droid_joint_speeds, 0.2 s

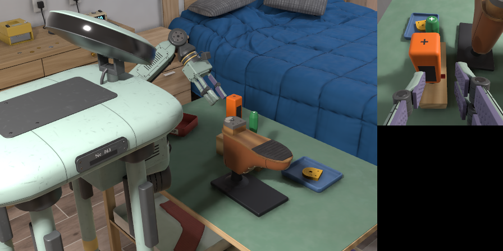R joints -74 91 63 77 44 104 67, 688 175 218, 3 -76 -65, -100 -4 0, 38. Torso joints 578. Base. Camera -456 -922 951, 60 65 -47, 72 -69 -4

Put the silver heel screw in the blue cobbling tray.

[-0.23, 0.55, 0.05, 0.38, -0.01, 0.03, -0.14, 0.85, 0.018, 0.000, 0.000, 0.00]
